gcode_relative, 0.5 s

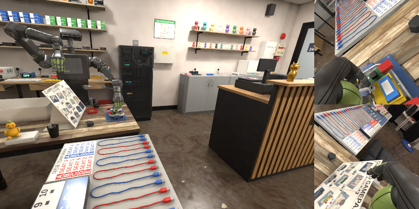R 423 -44 1107, 0 0 -100, 100 0 0, 96, tips 15 -12 123, 21 106 124, 4 106 125, -13 107 122, -28 104 102. L 597 315 804, -1 0 -100, -100 7 1, 4, tips 13 -33 123, 16 -62 125, 7 -44 67, -9 -40 59, -22 -39 54. Base. Camera 1747 138 1244, -86 40 -32, 41 91 4

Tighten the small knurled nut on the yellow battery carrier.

T1 G91 G1 X0.4 Y-0.7 Z-0.2
T2 G91 G1 X-1.3 Y-5.2 Z0.8 A-0.1 B0.0 C21.4 S0.2
T2 M100 (thumb) 2.7 -10.6 -2.6
T2 M100 (index) 1.0 9.5 -2.4
T2 M100 (middle) 0.1 0.3 3.6
T2 M100 (ring) -0.4 -0.2 3.4
T2 M100 (little) 0.2 0.4 3.0
